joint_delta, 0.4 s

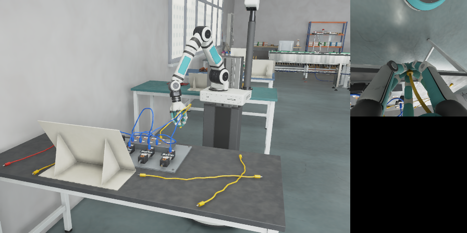R joints 23 27 121 30 33 -107, 502 -109 902, 14 24 -96, 49 82 28, 9, tips 0 -11 146, 12 -4 147, 8 11 146, -8 10 146, -10 -3 145. Torso joints 704. Base. Camera 2155 641 1499, -87 -41 -29, -43 90 1

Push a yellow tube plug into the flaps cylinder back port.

R483428353316718497509t500522485i467511472m480475476r521473473l530510474 B500500500
